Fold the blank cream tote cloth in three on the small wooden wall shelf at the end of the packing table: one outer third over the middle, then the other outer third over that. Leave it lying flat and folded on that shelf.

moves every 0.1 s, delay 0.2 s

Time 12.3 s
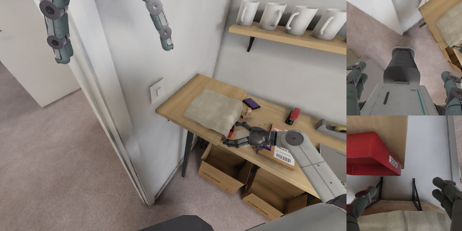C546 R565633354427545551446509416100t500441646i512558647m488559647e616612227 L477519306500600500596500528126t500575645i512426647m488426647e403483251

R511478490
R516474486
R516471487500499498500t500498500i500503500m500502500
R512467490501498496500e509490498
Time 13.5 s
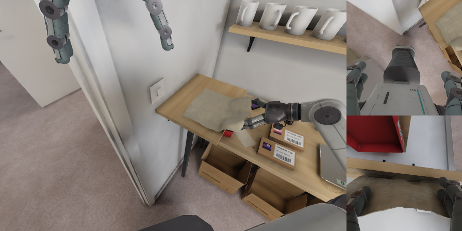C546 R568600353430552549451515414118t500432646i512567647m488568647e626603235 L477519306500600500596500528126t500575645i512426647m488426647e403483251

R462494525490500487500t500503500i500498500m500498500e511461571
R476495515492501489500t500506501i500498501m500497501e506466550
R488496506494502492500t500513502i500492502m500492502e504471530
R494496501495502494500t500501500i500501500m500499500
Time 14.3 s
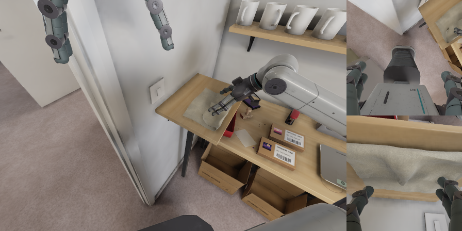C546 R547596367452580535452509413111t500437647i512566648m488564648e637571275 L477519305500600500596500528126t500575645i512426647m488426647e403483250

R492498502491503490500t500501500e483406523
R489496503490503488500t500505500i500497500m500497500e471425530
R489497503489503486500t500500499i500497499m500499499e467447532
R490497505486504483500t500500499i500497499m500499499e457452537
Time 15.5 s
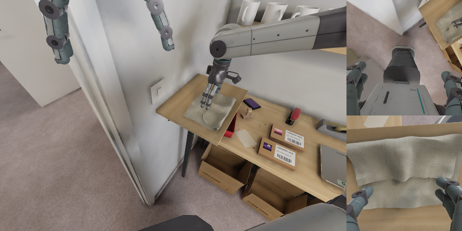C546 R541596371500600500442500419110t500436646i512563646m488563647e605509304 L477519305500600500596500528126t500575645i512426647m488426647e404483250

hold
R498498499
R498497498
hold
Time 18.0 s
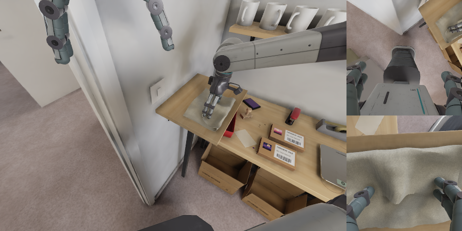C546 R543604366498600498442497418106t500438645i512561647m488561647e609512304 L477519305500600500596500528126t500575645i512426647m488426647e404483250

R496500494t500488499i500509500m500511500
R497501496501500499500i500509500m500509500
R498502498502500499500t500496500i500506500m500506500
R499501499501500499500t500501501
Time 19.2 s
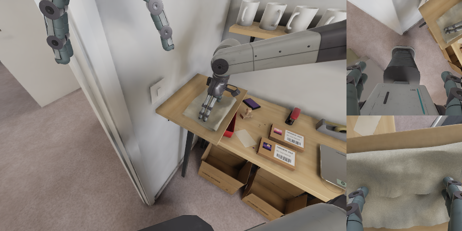C546 R541604365500600501435500424126t500427646i512575647m488575646e608511304 L477519305500600500596500528126t500575645i512426647m488426647e404483250

R503502509499543500500
R502502502500546501500t500501501e498502503
R501502499500547501500t500501501i500498500m500499501
R501502498499545501500e501505503
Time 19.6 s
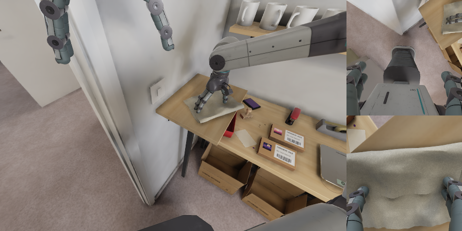C546 R543604370501600500408501461126t500428646i512575646m488574646e604508305 L477519305500600500596500528126t500575645i512426647m488426647e404483250

R500502498499545501500m500498501e501505503
R500502498500544501500
R500502498500545501500e499501501
R500502498500544501500t500503501e502504502
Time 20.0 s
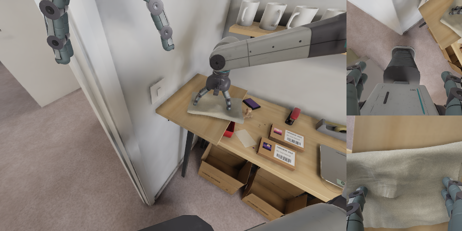C546 R543605370501600500406501535126t500426646i512574646m488574647e604509306 L477519305500600500596500528126t500575645i512426647m488426647e404483250

R500502498500546501500t500502501i500500501
R502502497500546501500e503503500
R509502495500545500500t500502500e510507497
R516502493500543500500t500502500
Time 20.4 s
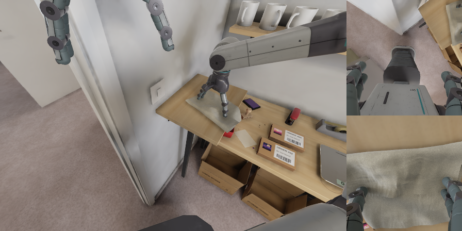C546 R543605370500600500440500580126t500426646i512574646m488574647e604508305 L477519305500600500596500528126t500575645i512426647m488426647e404483250

R521502491501545500500t500501500
R525502490501546500500
R528502489500545500500
R528502489500540500500
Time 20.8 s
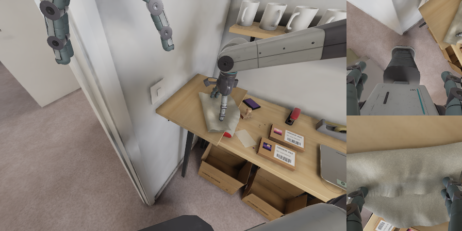C546 R550605368500600500510500600126t500426646i512574647m488574647e608509302 L477519305500600500596500528126t500575645i512426647m488426647e404483250

R522502490500531500500
R514501493500520500500i500499500
R507502496500510499500m500499500
Ri500499500
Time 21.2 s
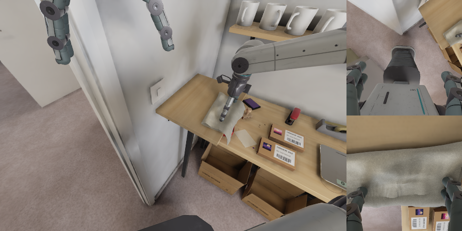C546 R560605365499600500558500582126t500425646i512574647m488574647e614508295 L477519305500600500596500528126t500575645i512426647m488426647e404483250

hold
Rt500503501
R501501498
hold
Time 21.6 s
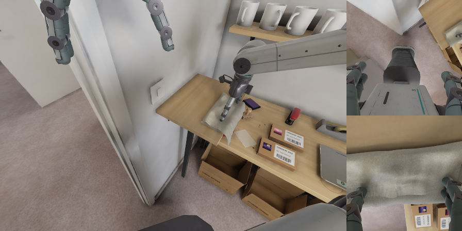C546 R561605364500600500561500579126t500425645i512573647m488574646e615507294 L477519305500600500596500528126t500575645i512426647m488426647e404483250

Rt500503502
Rt500504502m500500501
hold
hold
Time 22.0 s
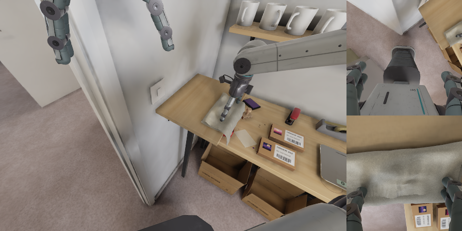C546 R561605364500600500562500579126t500425646i512573647m488573646e615507294 L477519305500600500596500528126t500575645i512426647m488426647e404483250

Ri500500501
Ri500500501
hold
Ri500500499
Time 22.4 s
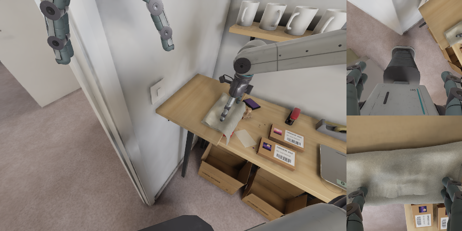C546 R561605364500600500562500579126t500426646i512574647m488574647e615507294 L477519305500600500596500528126t500575645i512426647m488426647e404483250

Ri500500499m500500499
hold
Rm500499499
R501497497501500501500
R502491496502500502500i500497500m500497500e506499491
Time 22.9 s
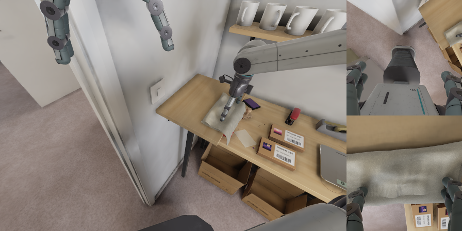C546 R561605364500600500562500579126t500426646i512574646m488574647e615507294 L477519305500600500596500528126t500575645i512426647m488426647e404483250

R507485491505501506500t500503501i500496501m500496501e520505476
R510482485508501511500t500511503i500489503m500489503e536516461
R511486481510501514500t500498498i500499500m500498500e536517454
R511493481510501514500t500500498i500497500m500497500e522504455 L500498497
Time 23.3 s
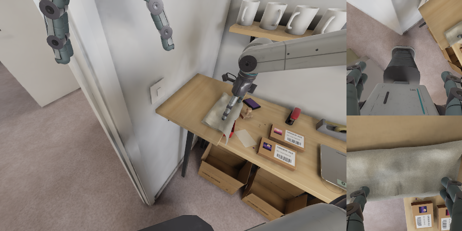C546 R563601362495600503562501578125t500429647i512571647m488571646e619508287 L477519305500600500596500528126t500575645i512426647m488426647e404483250

R511497482509501514500t500498497i500500498e510493457
R512499482510501515500t500502499i500498499m500497499e503486456
R515506479513502519500t500504499i500497499m500497499e501487451
R519513478515502523500t500505500i500496500m500496500e505498450
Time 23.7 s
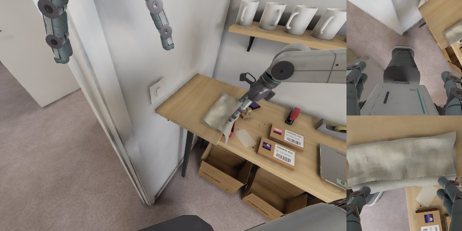C546 R567598356474595518563503578118t500431646i512567647m488566647e630510268 L477519305500600500596500528126t500575645i512426647m488426647e403483250

R519521482515502522500i500495500m500496500e513519463
R516528487513501519500t500503500e521539474
R512534491512500517500t500503500i500497500m500497500
R506541495511500515500t500503500i500498500
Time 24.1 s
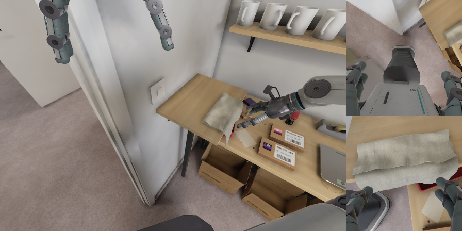C546 R574603348447576537563506577109t500436646i512562647m488562647e633511248 L477519305500600500596500528126t500575645i512426647m488426647e404483251

R499545498510500513500t500505501i500494501m500494501
R491544503508500511500t500501500i500499500m500499500
R483538508506500508500t500504501i500496501m500496501
R475525514503499504500t500499499i500502499m500502499e503532528
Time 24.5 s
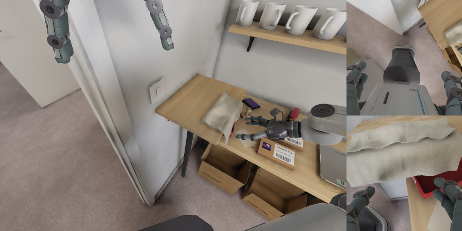C546 R576620347431554549562509578102t500440646i512559647m488559647e641535243 L477519306500600500596500528126t500575645i512426647m488426647e403483251

R470511518501500501500e501518528
R473501517500500500500e499512525
R483492510i500501500e499505513
R499487497e500500493
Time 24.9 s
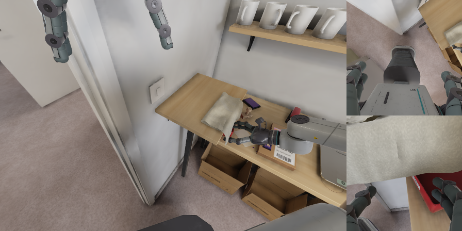C546 R568631352427545551561509579098t500441646i512557647m488557647e643549253 L477519306500600500596500528126t500575645i512426647m488426647e403483250

R513477490t500499500i500501500m500501500e501492476
R519474485499500499500e501487469
R517470486498501499500t500497500i500502500m500502500
R511466490496502501500t500497500i500503500m500503500
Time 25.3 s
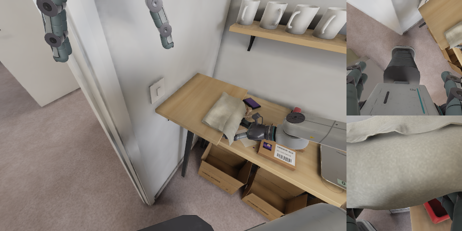C546 R565626354427546551561509579102t500440645i512559646m488559646e644549250 L477519305500600500596500528126t500575645i512426647m488426647e404483250

R504464495494503502500i500502500
R500460499495503501500t500495500i500505500m500505500
R496461501497501499500t500498500i500502500m500502500
R488465507498500497500t500494500i500507500m500507500
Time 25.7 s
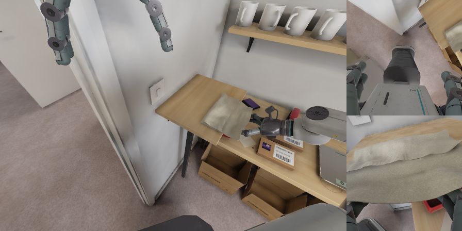C546 R570613351428548551563514576107t500437645i512562646m488562646e643542241 L477520306500600500596500528126t500575645i512426647m488426647e403483251

R478474514497499494500t500499500i500501500m500501500
R468485521495499491500t500495500i500506500m500506500e498487540
R460494526493499489500t500500501i500499500m500499500e498497552
R459494526491499487500t500499500i500501500m500501500e498513557
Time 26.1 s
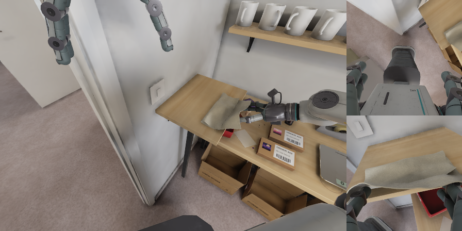C546 R567600353431553549565515575117t500432645i512567646m488567646e641533243 L477520306500600500596500528126t500575645i512426647m488426647e403483251

R462490524489499484500t500503500i500498500m500498500
R474488518489499481500t500504501i500499501m500498501
R486490510490497479500t500501500i500499500m500499500
R493492505489495478500t500503501i500497501m500497501
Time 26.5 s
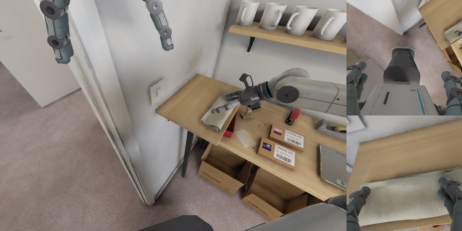C546 R550597364443573537565512575119t500431646i512567647m488568646e641539267 L477519306500600500596500528126t500575645i512426647m488426647e404483250

R494494503488493476500t500501500i500498500m500498500
R492494503487493475500t500505501i500496501m500495501
R492495502490494480500t500500499i500499499m500499499
R494496500493496486500t500504501i500496501m500497501
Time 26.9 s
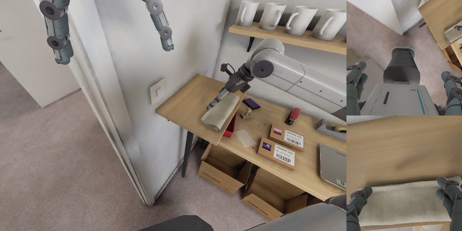C546 R546595368468593520562504578114t500434646i512565647m488565647e631566291 L477519305500600500596500528126t500575645i512426647m488426647e403483250

R498497498496498493500t500513502i500490502m500490502
Rt500499499i500501499m500501499
Ri500503499m500503499
hold
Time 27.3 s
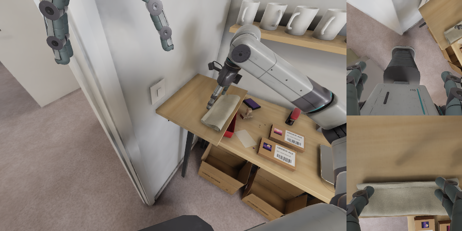C546 R544594369488599508558501581108t500437646i512562647m488562647e619572305 L477519305500600500596500528126t500575645i512426647m488426647e404483250

Rt500496499
hold
R501499498500500499500t500496500i500504500m500504500
R507500495499500497500e504494498
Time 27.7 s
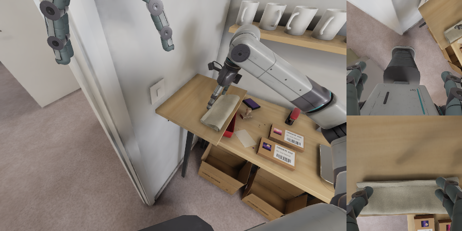C546 R544594369488599508558501581110t500436645i512563647m488563647e618572306 L477519305500600500596500528126t500575645i512426647m488426647e403483250

R515501492497500496500t500496500i500504500m500504500e508491495
R523503490496500494500t500496500i500504500m500504500
R525506490496500494500t500496500i500504500m500504500
R521508492496500495500t500497500i500503500m500503500
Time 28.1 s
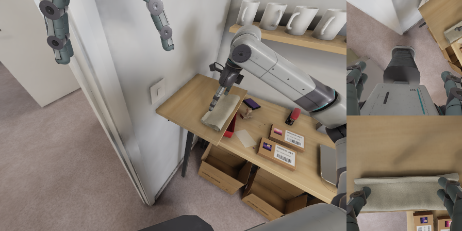C546 R548594367492599506558500581119t500431645i512567647m488567647e621570304 L477519305500600500596500528126t500575645i512426647m488426647e404483250

R514510495497500496500t500497500i500503500m500503500
R508513499
R504514501t500498500i500502500m500502500
R502513501
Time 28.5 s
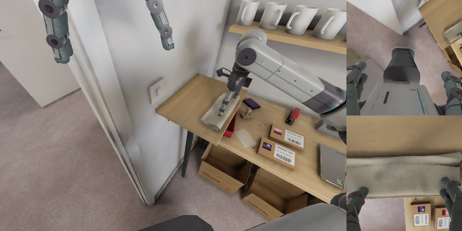C546 R557598364499600500558501581126t500427645i512572647m488572647e624568300 L477519305500600500596500528126t500575645i512426647m488426647e404483250

R500509501
R497503503
R492501504
R488501506
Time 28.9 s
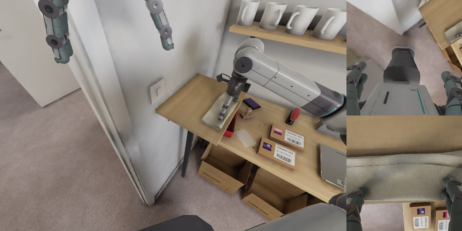C546 R559604365500600500558500581126t500425645i512574647m488574646e625569299 L477519305500600500596500528126t500575645i512426647m488426647e404483250

R488497506
R493490503t500500501i500499500m500498501
R496479500e499488505
R499466497501500502500m500499500e502480503
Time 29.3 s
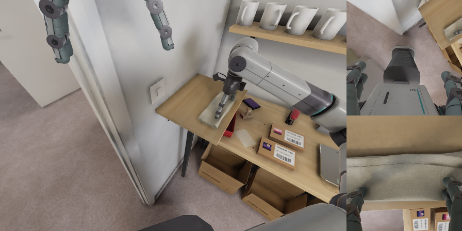C546 R555604368500600500558500581126t500425645i512575646m488575646e621571303 L477519305500600500596500528126t500575645i512426647m488426647e404483250

R500457495504500505500e507478497
R501451492506499508500e512477491
R502455492507500509500m500501500e512484489
R501466494505500507500e507492492
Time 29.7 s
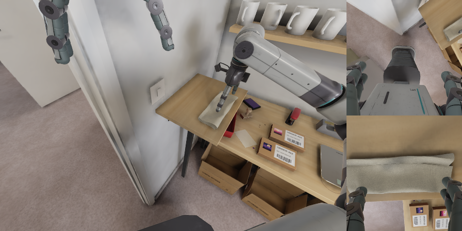C546 R555595368498600501558500581126t500424646i512574647m488573647e623565303 L477519305500600500596500528126t500575645i512426647m488426647e404483250

R500480497502500504500
R499490499501500502500
hold
hold
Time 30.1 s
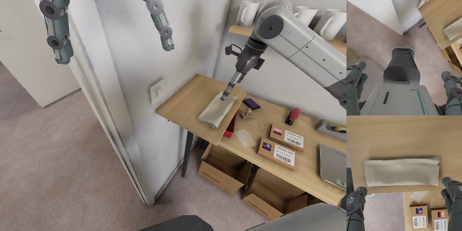C546 R555578366487599510558500582126t500425646i512574646m488574647e626559300 L477519305500600500596500528126t500575645i512426647m488426647e403483250

hold
hold
hold
R500498497
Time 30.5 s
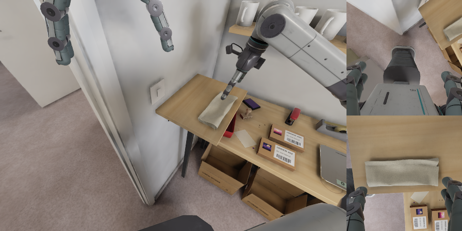C546 R555577366486599510558500582126t500425646i512574646m488574647e626560299 L477520305500600500596500528126t500575645i512426647m488426647e403483250

hold
hold
hold
hold
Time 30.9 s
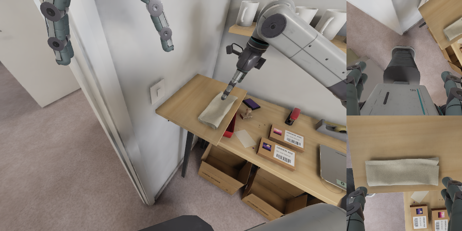C546 R555577366486599510558500582126t500425646i512574646m488574647e627559299 L477520305500600500596500528126t500575645i512426647m488426647e403483250

hold
hold
hold
hold
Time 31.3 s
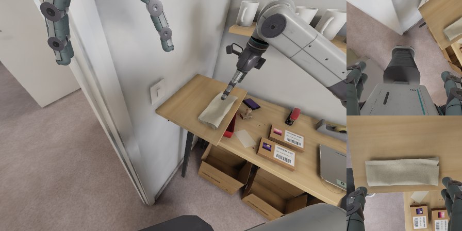C546 R555577366486599510558500582126t500425646i512574646m488574647e627560299 L477520305500600500596500528126t500575645i512426647m488426647e403483250

hold
hold
hold
hold
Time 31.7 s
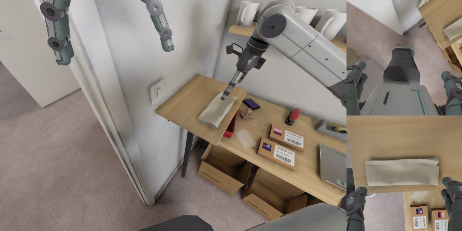C546 R555577366486599510558500582126t500425646i512574646m488574647e627560299 L477520305500600500596500528126t500575645i512426647m488426647e403483250

done
